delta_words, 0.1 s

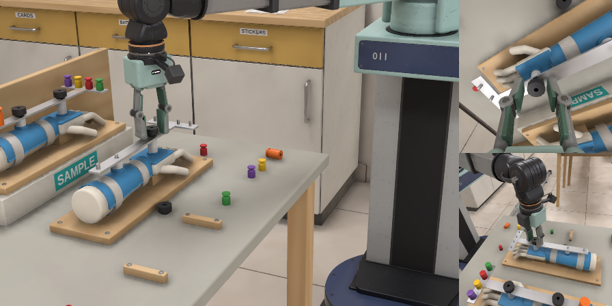R -152 418 1191, 0 100 0, -79 0 -62, 34. Camera 516, -1 37 93, 100 2 0

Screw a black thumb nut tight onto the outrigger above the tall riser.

R right 0 ccw 37
